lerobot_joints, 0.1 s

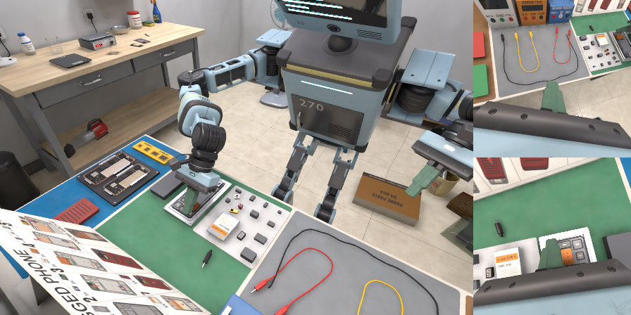R joints 113 30 -86 84 -122 73 59, 682 -162 889, 52 -1 -86, -1 -100 1, 0. L joints 94 81 -41 134 86 -74 -153, 457 305 1042, 58 -27 -77, -44 -90 -1, 0. Torso joints 373. Base. Camera 984 209 1452, -63 -44 -64, -57 82 0
{"right_j1.pos": 112.7, "right_j2.pos": 29.9, "right_j3.pos": -86.1, "right_j4.pos": 84.5, "right_j5.pos": -122.3, "right_j6.pos": 73.1, "right_j7.pos": 59.0, "right_grip.pos": 0, "left_j1.pos": 94.0, "left_j2.pos": 81.1, "left_j3.pos": -41.3, "left_j4.pos": 134.3, "left_j5.pos": 85.6, "left_j6.pos": -74.1, "left_j7.pos": -152.5, "left_grip.pos": 0, "t1.pos": 373.1, "forward.pos": 0.0, "left.pos": 0.0, "turn_left.pos": 0.0}

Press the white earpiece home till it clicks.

{"right_j1.pos": 112.1, "right_j2.pos": 29.8, "right_j3.pos": -86.9, "right_j4.pos": 83.9, "right_j5.pos": -122.8, "right_j6.pos": 71.8, "right_j7.pos": 59.2, "right_grip.pos": 0, "left_j1.pos": 94.0, "left_j2.pos": 80.9, "left_j3.pos": -41.4, "left_j4.pos": 134.1, "left_j5.pos": 85.5, "left_j6.pos": -74.2, "left_j7.pos": -152.5, "left_grip.pos": 0, "t1.pos": 373.0, "forward.pos": 0.0, "left.pos": 0.0, "turn_left.pos": 0.0}
